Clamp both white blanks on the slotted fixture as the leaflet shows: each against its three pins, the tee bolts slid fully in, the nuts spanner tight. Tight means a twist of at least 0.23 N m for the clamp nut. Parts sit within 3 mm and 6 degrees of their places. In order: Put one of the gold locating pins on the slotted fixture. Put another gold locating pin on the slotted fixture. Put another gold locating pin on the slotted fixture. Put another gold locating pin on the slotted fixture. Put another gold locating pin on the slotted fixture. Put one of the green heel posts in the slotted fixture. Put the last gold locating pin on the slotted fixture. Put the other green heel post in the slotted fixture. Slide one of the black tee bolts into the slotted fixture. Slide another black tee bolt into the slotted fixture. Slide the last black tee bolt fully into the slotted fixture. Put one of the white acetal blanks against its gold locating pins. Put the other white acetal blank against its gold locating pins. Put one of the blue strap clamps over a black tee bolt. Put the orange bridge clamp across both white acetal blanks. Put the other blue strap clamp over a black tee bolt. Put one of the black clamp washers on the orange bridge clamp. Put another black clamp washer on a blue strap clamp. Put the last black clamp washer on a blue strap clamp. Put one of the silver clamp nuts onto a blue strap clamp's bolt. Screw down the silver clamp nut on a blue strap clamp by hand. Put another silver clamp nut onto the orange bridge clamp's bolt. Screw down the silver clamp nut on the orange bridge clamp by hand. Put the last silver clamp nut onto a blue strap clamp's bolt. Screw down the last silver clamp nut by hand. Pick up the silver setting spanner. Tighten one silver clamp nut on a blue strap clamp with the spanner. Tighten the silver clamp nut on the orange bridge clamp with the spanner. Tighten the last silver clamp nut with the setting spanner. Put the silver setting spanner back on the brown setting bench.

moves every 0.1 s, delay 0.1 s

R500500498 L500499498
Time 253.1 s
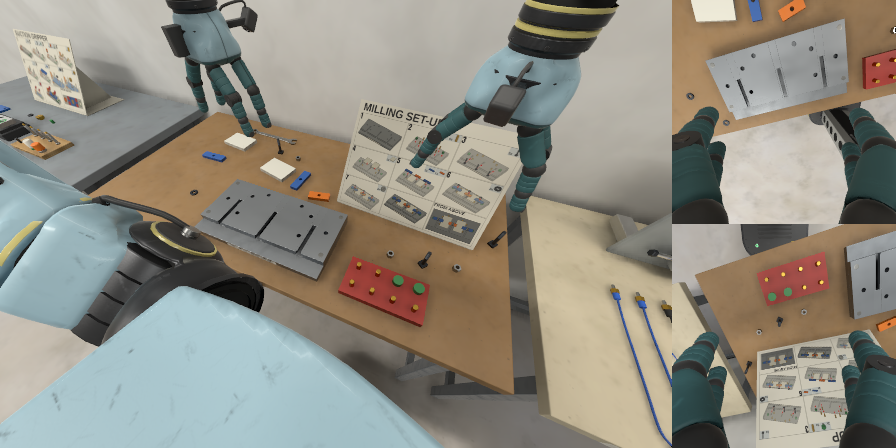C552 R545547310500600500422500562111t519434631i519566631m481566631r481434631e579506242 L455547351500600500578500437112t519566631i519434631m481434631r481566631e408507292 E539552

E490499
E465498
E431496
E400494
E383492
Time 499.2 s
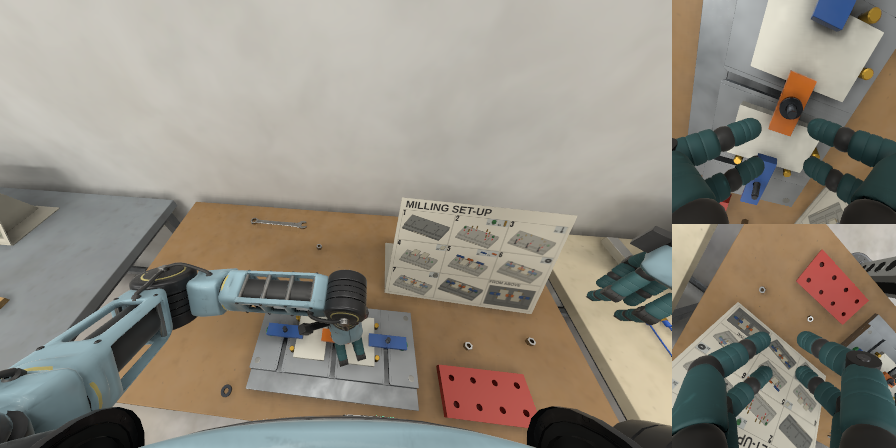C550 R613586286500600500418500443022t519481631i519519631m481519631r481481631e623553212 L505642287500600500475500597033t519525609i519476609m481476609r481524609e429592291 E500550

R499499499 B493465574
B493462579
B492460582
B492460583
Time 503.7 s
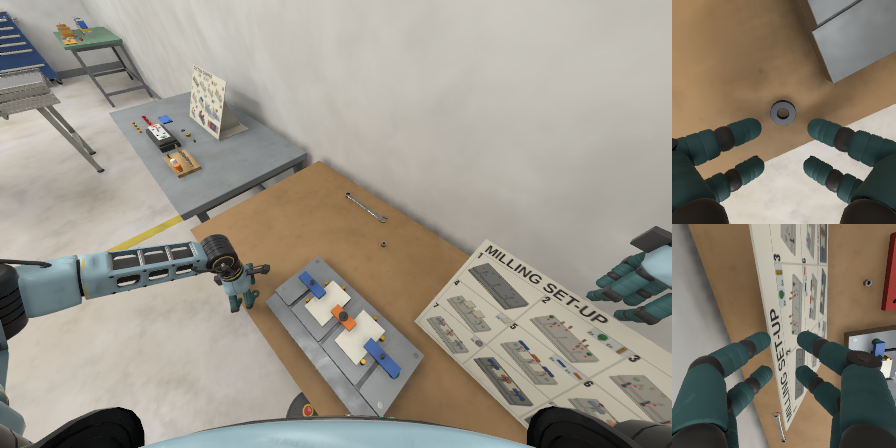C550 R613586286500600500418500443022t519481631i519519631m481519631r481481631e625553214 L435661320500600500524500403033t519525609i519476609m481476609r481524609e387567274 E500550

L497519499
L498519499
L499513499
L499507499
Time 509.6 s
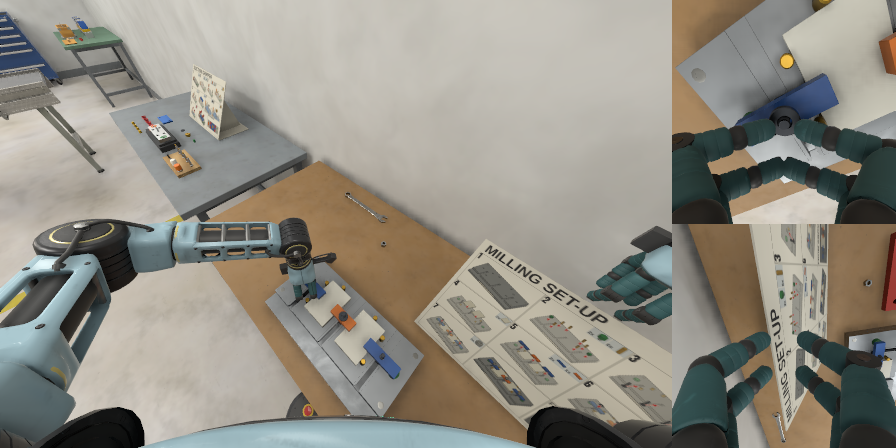C550 R613586286500600500418500443022t519481631i519519631m481519631r481481631e624553214 L479650321500600500523500403013t519515608i519486608m481494608r481506608e411570294 E500550

hold
hold
hold
hold
Rt500498501i500502501m500503501r500498501
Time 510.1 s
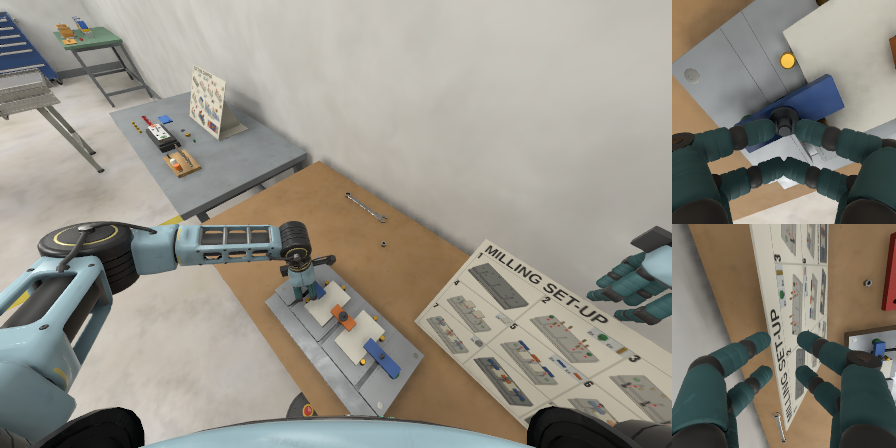C550 R613586286500600500418500443022t519481631i519519631m481519631r481481631e624553214 L478652321500600500523500403013t519515608i519486608m481494608r481506608e411571294 E500550

Rt500487504i500513504m500514504r500487504
Rt500470504i500530504m500530504r500470504
Rt500464500i500540500m500540500r500460500
Rt500467497i500535497m500535497r500465497
Rt500480496
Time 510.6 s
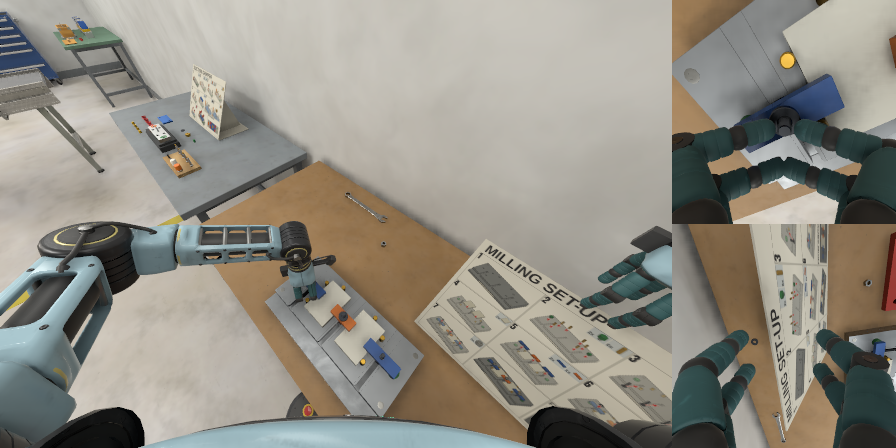C550 R613586286500600500418500443060t519460635i519537635m481537635r481463635e624553214 L478652321500600500523500403013t519515608i519486608m481494608r481506608e411571294 E500550

hold
Ri500504498r500496498 Lm500504497r500496497
Lt500497499i500505497
R499499502t500512500i500489499m500489499r500511499 Lt500498499i500503498m500502498r500499498
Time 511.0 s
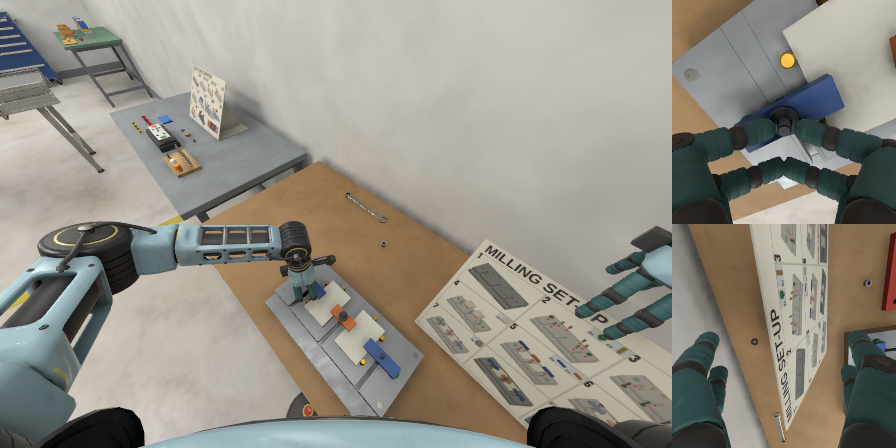C550 R613586286500600500418500443111t519434631i519565632m481565632r481435632e624553214 L478652321500600500523500403013t519515608i519486608m481494608r481506608e411571294 E500550

R499499507500502500500 Lt500500499i500499500m500499500r500501500
R499499515500504500500t500511500i500489500m500490500r500511500 Lt500502500i500498500m500496500r500504500
R499500524500506500500t500510500i500489500m500490500r500511500 Lt500505500i500495500m500494500r500505500
R499500533500507500500t500511498i500488499m500489500r500511499 Lt500509501i500491501m500484500r500516500
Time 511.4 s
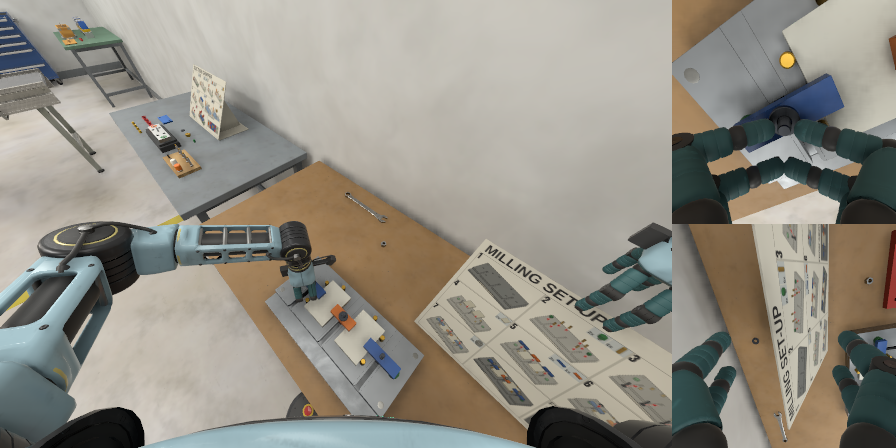C550 R613586288500600500417500444092t519446631i519555631m481555631r481445631e625553216 L478652321500600500523500403013t519515607i519485608m481493608r481508608e411571294 E500550

R499500541500509500500t500511494i500489495m500489497r500511495 Lt500506501i500493501m500485501r500515501
R499499549501510499500t500513486i500488488m500490491r500512488 Lr500511501
R499500557501512499500t500515483i500484482m500486484r500517482
R499503563501514499500t500513486i500486485m500485484r500514485
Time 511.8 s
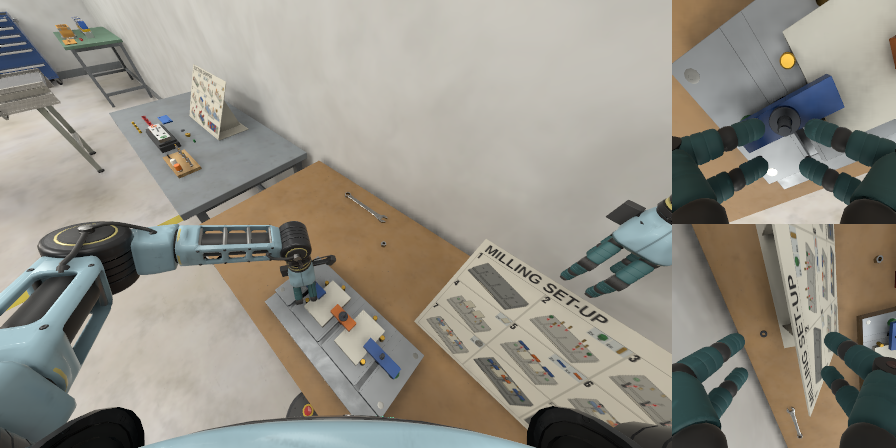C550 R613586300499600499412499452064t519461625i519541627m481543629r481459627e628551228 L478652321500600500523500403028t519523609i519478609m481478609r481522609e411571294 E500550

R499508567501515500500t500509491i500489489m500488487r500511489
R499519563501515500500t500503497i500496496m500491491r500504496 Lm500501500
R499533553501515499500t500502498i500498497m500497496r500502497 Lm500501500
R499548538502513499500i500498498m500498498r500502498 L499494499
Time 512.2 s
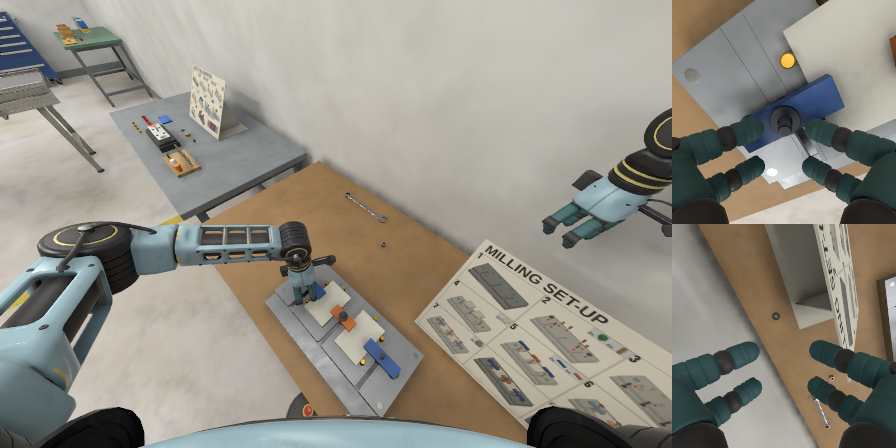C550 R613589320499600498406499465036t519474611i519527612m481527612r481473612e627549246 L478652321500600500523500403029t519523609i519477609m481476609r481523609e411571294 E500550

R499559521m500498499r500502499 L499484498
R499565508t500505497i500491496m500491496r500509496 L497470497500498500500
R499568501t500502499i500497499m500498499r500502499 L492456495500494500500
R499568499t500499500i500501500m500501500r500499499e499510505 L479448491500490500500
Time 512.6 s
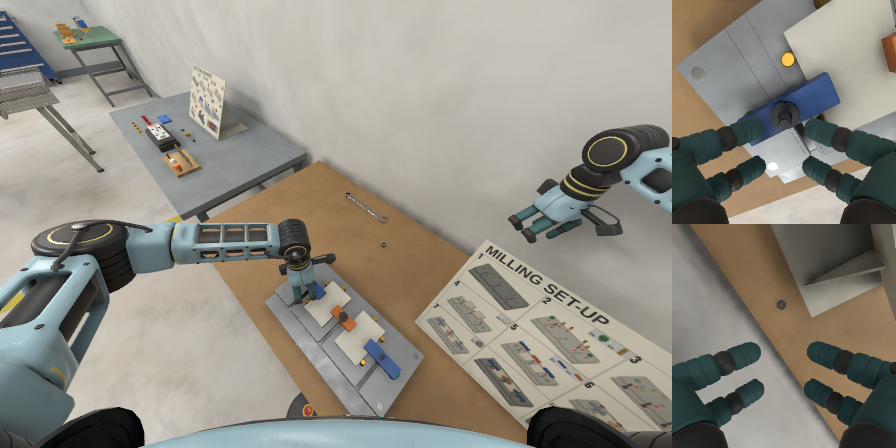C550 R613605329500600499403499476031t519476609i519524610m481523610r481476610e625551254 L478648320500600501524500403029t519523609i519477609m481477609r481523609e410569294 E500550

R499568498m500504501e498508508 L460447484500486500500
R499565498e496510511 L441453478499484500500
R498559497 L425464471499482500500
R499552497 L416475468499482500500
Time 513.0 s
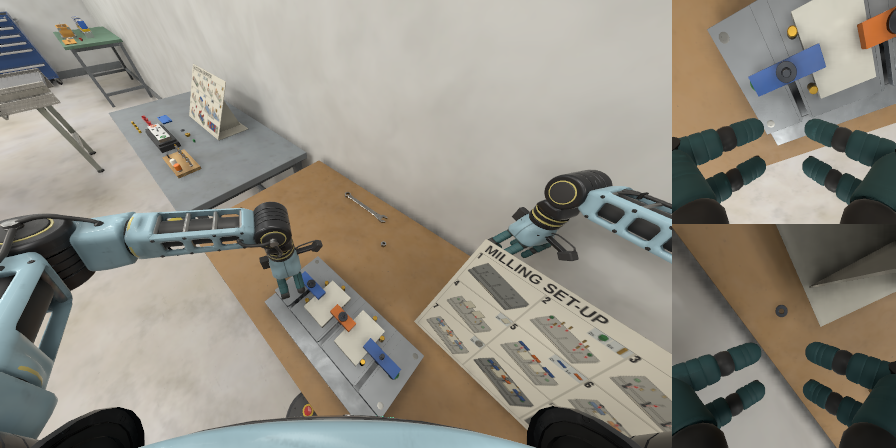C550 R613626330500600499403499476032t519476609i519524609m481524609r481476609e624554256 L469632317501600501535501406029t519523609i519477609m481477609r481523609e398562288 E500550

R499544497 L412485465499481501500
R500537498 L411492464499481501500
R500531499 L410496464499481501500
R500524499 L410499464499481501500
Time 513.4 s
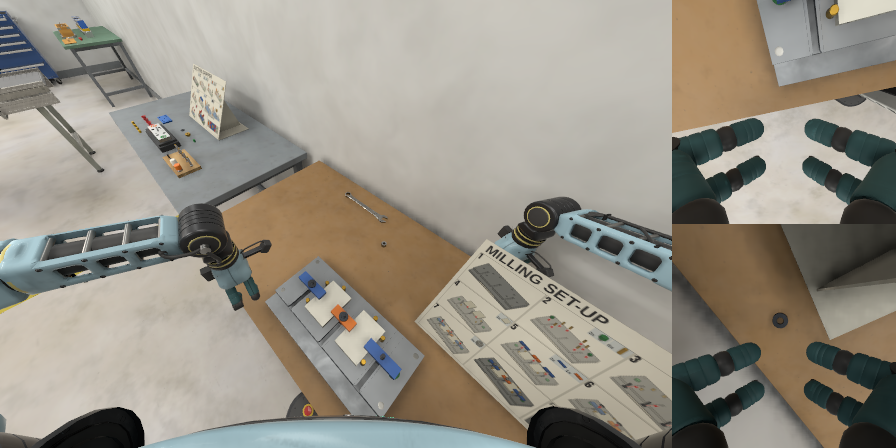C550 R613640330500600499403500476032t519475609i519524609m481525609r481476609e624558259 L447626309501600501551501414029t519523609i519477609m481477609r481523609e380556265 E500550

L409500464499481501500
L412500464499482501500e494485412
R500502498 L415500465499483501500e503488421
L425500469499485501500e507492434
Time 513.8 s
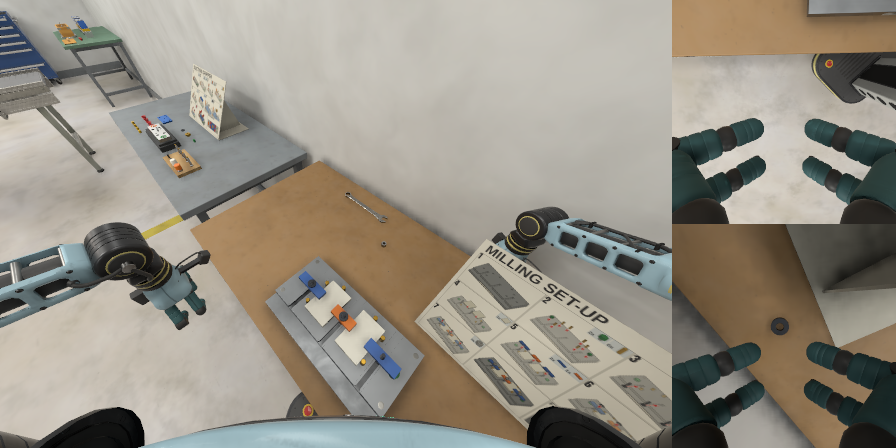C550 R613648330500600500403500476032t519475609i519524609m481525609r481476609e623560261 L416625297501600501569500427029t519523609i519477609m481477609r481523609e373551236 E500550

L435500473499487501500
L449500479499489501500
R500500500 L462500484499492501500
L475500490
